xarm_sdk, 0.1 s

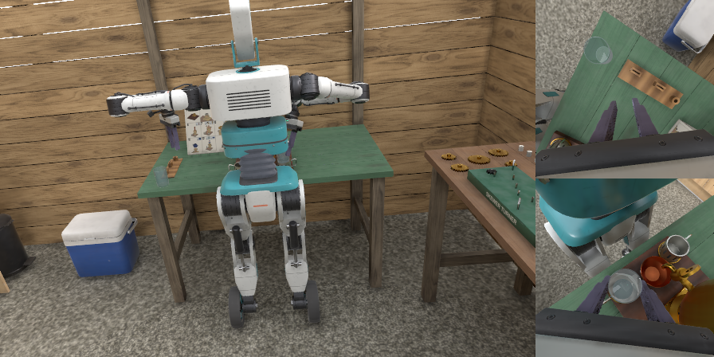R 209 -110 852, -34 34 -88, 71 71 0, 63. L 310 429 895, 1 -1 -100, 77 63 0, 35. Base. Camera -1606 -114 1619, 89 4 -45, 0 -100 -10
right.set_servo_cartesian([208.7, -110.4, 851.8, -179.9, -28.6, 135.0])
right.set_gripper_position(416)
left.set_servo_cartesian([309.7, 429.5, 895.4, 179.9, 0.4, 129.4])
left.set_gripper_position(229)
base.move(0.0, 0.0, 0.0)

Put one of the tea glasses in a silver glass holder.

right.set_servo_cartesian([208.7, -110.4, 846.7, -179.9, -28.6, 135.0])
right.set_gripper_position(377)
left.set_servo_cartesian([309.8, 429.4, 895.4, 179.9, 0.5, 129.4])
base.move(-0.2, 0.0, 0.0)
